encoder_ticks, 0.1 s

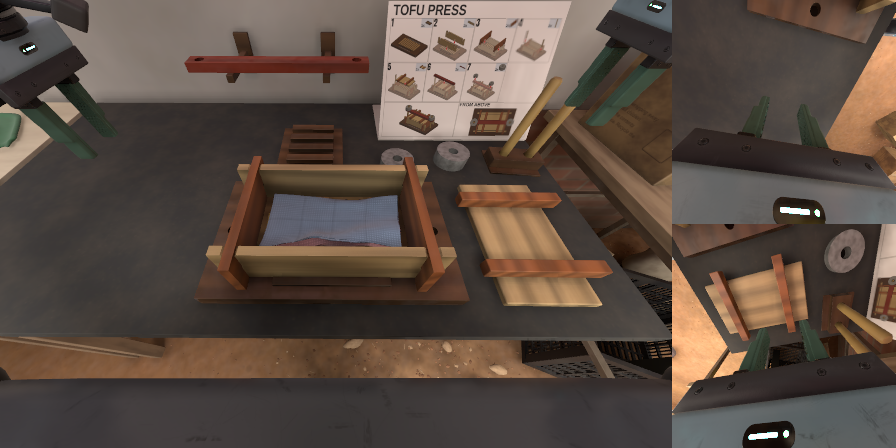R joints 144 52 -86 82 100 -111 -57, 557 -365 231, -1 1 -100, 100 0 -1, 43. L joints 142 58 -84 97 102 -108 -49, 516 344 207, -1 -1 -100, -100 2 1, 40. Torso joints 267. Base. Head 0 55. Camera 228 0 406, 57 0 -82, 0 -100 0
3691,2640,1070,2986,3190,790,1400,43,3662,2703,1091,3150,3213,816,1489,40,267,0,0,2048,2047,2673

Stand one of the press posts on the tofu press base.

3695,2660,1071,2917,3156,771,1306,43,3661,2745,1099,3130,3196,796,1426,40,268,0,0,2048,2047,2673
